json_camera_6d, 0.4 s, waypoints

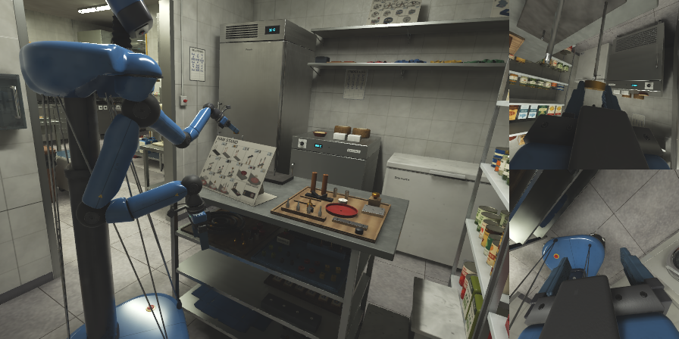R -203 266 1100, 9 94 32, 44 25 -86, 94. L -120 -253 1890, 74 57 34, -22 -27 94, 35. Base. Camera 1383, 5 -96 -26
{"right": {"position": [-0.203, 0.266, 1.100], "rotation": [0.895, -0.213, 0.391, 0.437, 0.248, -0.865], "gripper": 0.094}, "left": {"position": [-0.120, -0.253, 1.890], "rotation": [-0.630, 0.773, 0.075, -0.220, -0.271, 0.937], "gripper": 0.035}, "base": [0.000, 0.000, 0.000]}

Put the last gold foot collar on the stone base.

{"right": {"position": [-0.203, 0.265, 1.100], "rotation": [0.895, -0.213, 0.391, 0.437, 0.248, -0.865], "gripper": 0.094}, "left": {"position": [-0.082, -0.251, 1.900], "rotation": [-0.637, 0.763, 0.113, -0.215, -0.317, 0.924], "gripper": 0.000}, "base": [0.000, 0.000, 0.000]}
